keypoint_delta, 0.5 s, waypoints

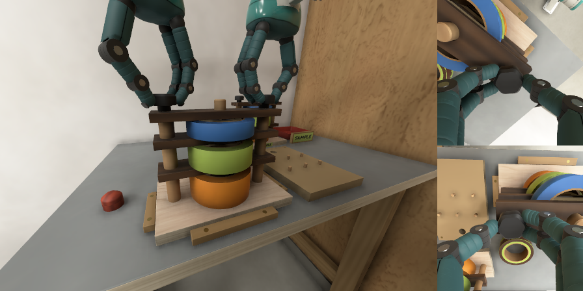R 84 -4 274, -1 100 1, -91 -1 -42, 25, tips 0 -21 145, 12 21 146, -12 21 147. L -78 -3 213, 2 100 1, -56 2 -83, 25, tips 0 21 145, 12 -20 146, -12 -20 146. Base. Head -25 18. Camera 1008, 0 32 95, 100 0 0

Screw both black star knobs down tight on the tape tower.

R500498500495500522505501479t500495500i500505500m500505500 L500500500516500485485500515t500505500i500495500m500495500
